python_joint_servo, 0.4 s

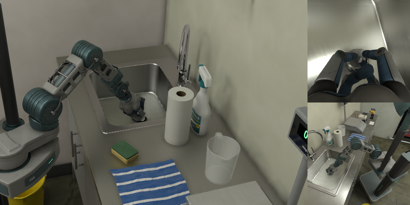R joints -72 -3 53 98 1 -4 91, 253 682 770, 15 52 -84, 96 -27 0, 15, tips 0 -16 158, 27 0 158, 0 18 159, 24 0 99. Torso joints 580. Camera 1039 -886 2095, -33 74 -58, 89 44 5
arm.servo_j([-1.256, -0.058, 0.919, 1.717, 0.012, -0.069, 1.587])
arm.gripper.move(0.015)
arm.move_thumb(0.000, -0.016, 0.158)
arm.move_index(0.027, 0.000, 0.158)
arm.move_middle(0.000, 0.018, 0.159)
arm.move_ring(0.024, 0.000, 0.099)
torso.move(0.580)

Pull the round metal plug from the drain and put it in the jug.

arm.servo_j([-1.225, -0.055, 0.673, 1.872, 0.006, 0.028, 1.579])
arm.gripper.move(0.000)
arm.move_thumb(0.000, -0.006, 0.153)
arm.move_index(0.026, 0.000, 0.157)
arm.move_middle(0.000, 0.006, 0.153)
